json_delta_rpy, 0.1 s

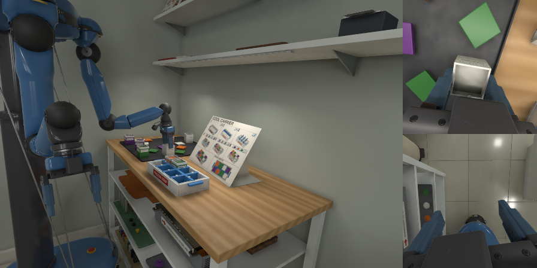R 309 -488 926, 20 -24 -95, -76 -65 0, 94. L 490 324 868, 11 7 -99, 53 -85 0, 56. Base. Camera 563 -1026 1232, 9 97 -20, 99 -8 6

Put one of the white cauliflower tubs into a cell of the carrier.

{"left": {"position": {"x": 0.0, "y": 0.0, "z": 6.0}, "grip": 0.49}}
